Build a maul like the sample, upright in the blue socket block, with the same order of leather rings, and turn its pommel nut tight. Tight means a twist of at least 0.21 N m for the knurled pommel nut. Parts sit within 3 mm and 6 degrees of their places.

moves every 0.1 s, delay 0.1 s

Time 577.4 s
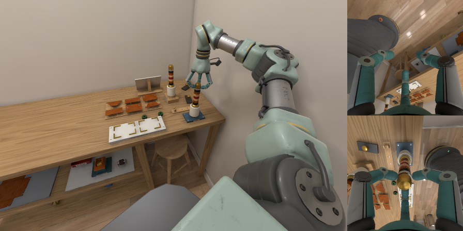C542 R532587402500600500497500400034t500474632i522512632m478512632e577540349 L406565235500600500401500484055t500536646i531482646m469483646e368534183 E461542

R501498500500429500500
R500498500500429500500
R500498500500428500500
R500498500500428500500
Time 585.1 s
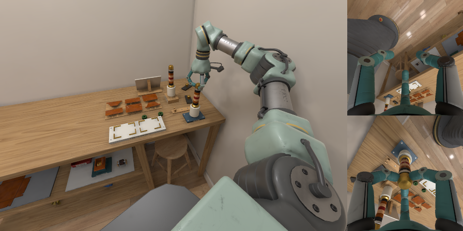C542 R532588402500600500417500444025t500479631i520507632m483509631e577543349 L406565234500600500401500484055t500536646i531482646m469483646e368534183 E461542

Rt500498500i502501500m498501500
Rt500496500i502502500m497501500
Rt500496500i503502500m496501500
Rt500491501i507506500m491505500
Ri506507501m492505501
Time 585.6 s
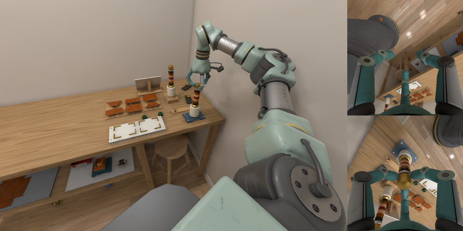C542 R532588402500600500417500445035t500473631i523509632m478511632e577543349 L406565234500600500401500484055t500536646i531482646m469483646e368534183 E461542

Rt500495501
Ri502504501m498502501
hold
Rm500501500
hold
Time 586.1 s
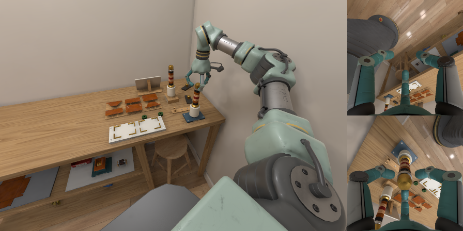C542 R532588402500600500417500445048t500468632i528515633m472516633e577543349 L406565234500600500401500484055t500536646i531482646m469483646e368534183 E461542

hold
R500497499
R500486499
R500473498
R494456497
R487445494
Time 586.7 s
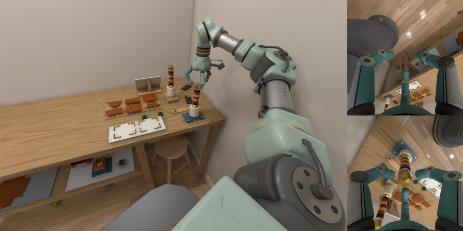C542 R531581402499600500417500445048t500468632i528516633m472516633e576540349 L406565234500600500401500484055t500536646i531482646m469483646e368534183 E461542

R474442491
R461445488
R450455486
R444464484
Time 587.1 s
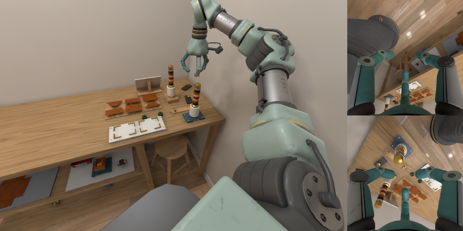C542 R521564399499600500417500445048t500468632i528516633m472516633e566529350 L406565235500600500401500484055t500536646i531482646m469483646e368534183 E461542

R444477484e458478503
R449488485
R461499489
R474506492
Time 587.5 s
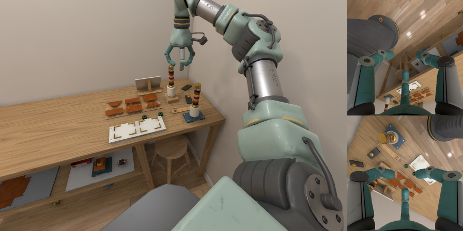C542 R504559395500600500417500445048t500468632i528516633m472516633e555524351 L406565234500600500401500484055t500536646i531482646m469483646e368534183 E461542

R486507495
hold
hold
hold
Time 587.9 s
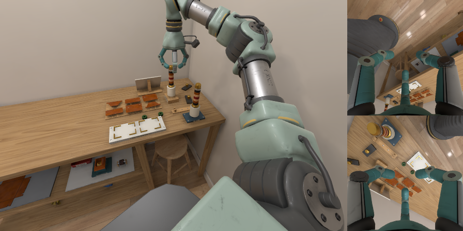C542 R500561394500600500417500445048t500468632i528516633m472516633e553525352 L406565234500600500401500484055t500536646i531482646m469483646e368534183 E461542

hold
hold
hold
hold
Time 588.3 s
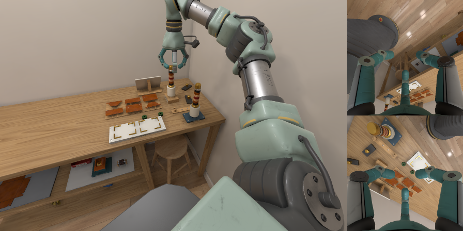C542 R500561394500600500417500445048t500468632i528516633m472516633e553525352 L406565234500600500401500484055t500536646i531482646m469483646e368534183 E461542

hold
hold
hold
hold
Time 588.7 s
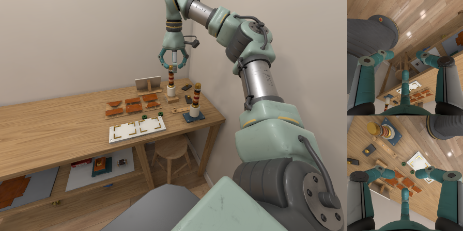C542 R500561394500600500417500445048t500468632i528516633m472516633e553525352 L406565234500600500401500484055t500536646i531482646m469483646e368534183 E461542

done
